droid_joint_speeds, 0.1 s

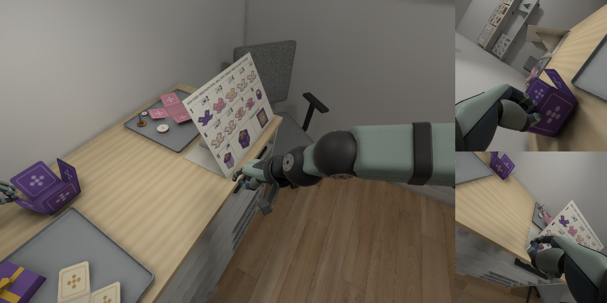R joints 130 25 58 121 36 4 -39, 447 -10 153, 0 0 -100, 70 71 0, 0, tips 28 66 79, 25 92 102, 5 34 54, -8 31 49. L joints 75 84 103 29 71 -59 -165, 383 644 91, 36 -12 -92, -81 45 -38, 0, tips 12 -33 104, 19 -43 104, 5 -41 105, -8 -36 47. Torso joints 736. Base. Camera 134 13 610, 69 8 -72, 12 -99 0

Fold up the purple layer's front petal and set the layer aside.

[0.00, 0.00, 0.00, 0.00, 0.00, 0.00, 0.00, 1.00, 0.000, 0.000, 0.000, 0.000, 0.000, 0.000, 0.000, 0.000, 0.000, 0.000, 0.000, 0.000, 0.00, 0.00, 0.01, -0.01, 0.01, 0.00, -0.01, 1.00, 0.000, 0.000, 0.000, 0.000, 0.000, 0.000, 0.000, 0.000, 0.000, 0.000, 0.000, 0.000, 0.000, 0.000, 0.000, 0.00]
